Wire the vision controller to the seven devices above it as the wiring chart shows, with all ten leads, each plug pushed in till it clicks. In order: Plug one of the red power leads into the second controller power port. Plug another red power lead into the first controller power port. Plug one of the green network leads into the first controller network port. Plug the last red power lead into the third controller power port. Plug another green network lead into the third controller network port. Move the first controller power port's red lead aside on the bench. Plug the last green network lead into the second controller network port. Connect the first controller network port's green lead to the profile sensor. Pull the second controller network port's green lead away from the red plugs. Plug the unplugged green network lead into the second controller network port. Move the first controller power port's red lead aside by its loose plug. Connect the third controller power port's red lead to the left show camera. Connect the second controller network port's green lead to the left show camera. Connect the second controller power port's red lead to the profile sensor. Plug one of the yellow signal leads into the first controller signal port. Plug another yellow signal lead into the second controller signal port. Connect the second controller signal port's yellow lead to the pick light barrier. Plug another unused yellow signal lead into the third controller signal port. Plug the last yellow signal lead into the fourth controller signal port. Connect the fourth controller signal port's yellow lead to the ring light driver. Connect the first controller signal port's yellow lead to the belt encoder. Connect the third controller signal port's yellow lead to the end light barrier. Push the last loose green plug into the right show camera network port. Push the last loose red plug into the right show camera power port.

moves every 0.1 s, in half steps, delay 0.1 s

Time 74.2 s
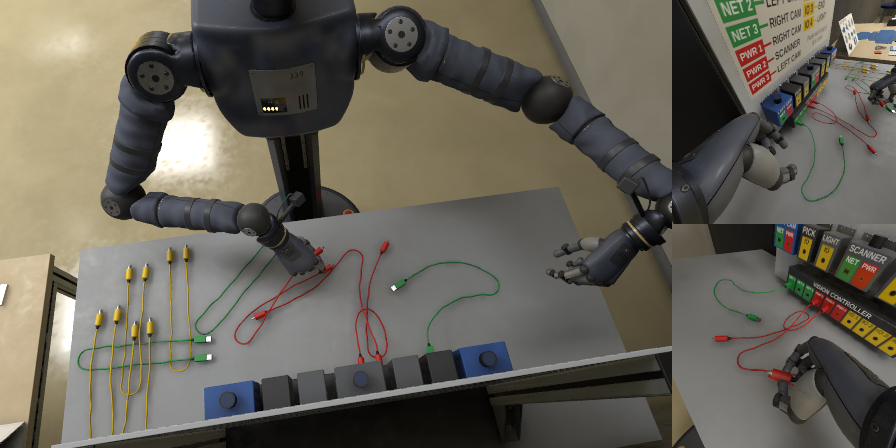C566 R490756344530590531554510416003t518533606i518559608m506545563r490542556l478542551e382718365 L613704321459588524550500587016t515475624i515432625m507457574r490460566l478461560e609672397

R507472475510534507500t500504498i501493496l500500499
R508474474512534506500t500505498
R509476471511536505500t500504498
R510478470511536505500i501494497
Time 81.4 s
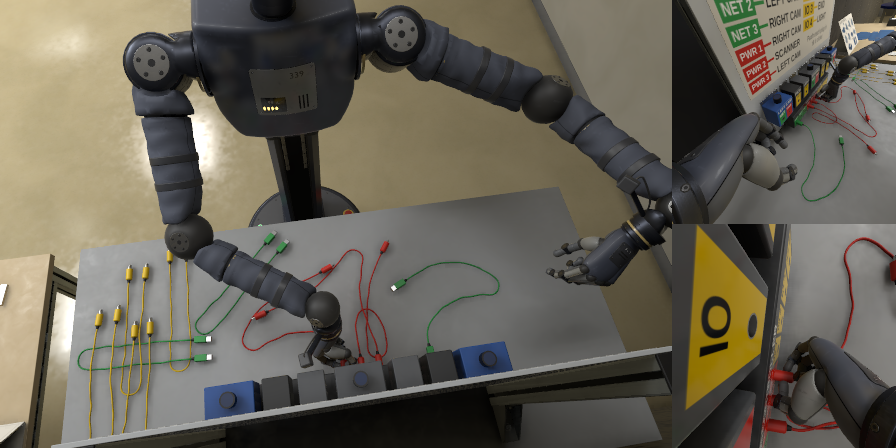C566 R509767277566560455435576506012t517528606i517567608m506544571r490540564l479539556e427704335 L613704321459588524550500587016t515475624i515432625m507457574r490460566l478461560e609672397

Rt500497500i499503500r500500504
Ri500500501l500500502
Ri500499500r500501502l500500502
R500502500i500499500
Rr500501500
R498502501
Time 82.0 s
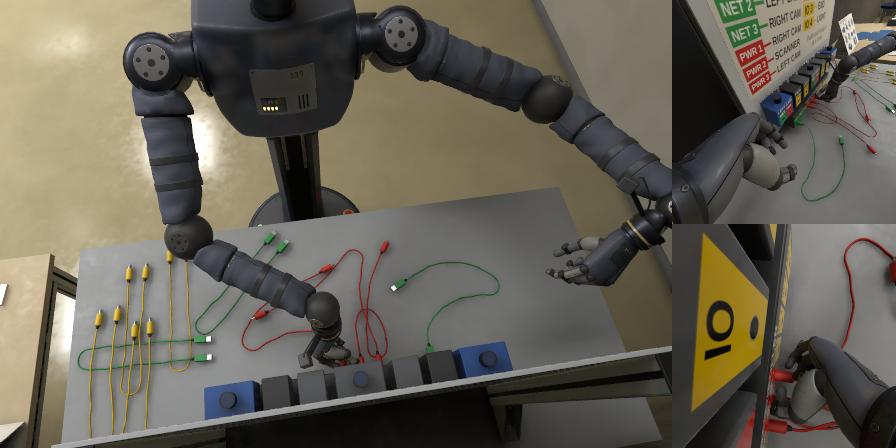C566 R509767277566560455435576506016t517525606i517569608m506543574r490540568l479539559e427704335 L613704321459588524550500587016t515475624i515432625m507457574r490460566l478461560e609672397

R498504501m500501501
Rr499500499
R496498501r499499499
R487488502
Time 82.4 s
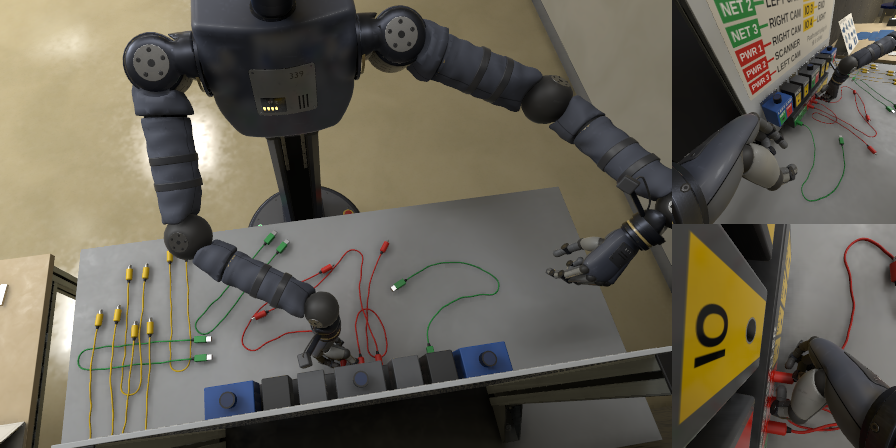C566 R509767277566560455435576506016t517525606i517569608m506544574r490541567l479539559e426704335 L613704321459588524550500587016t515475624i515432625m507457574r490460566l478461560e609672397

R475474503
R465460506m500499500r501500499
R463452517
R468446534
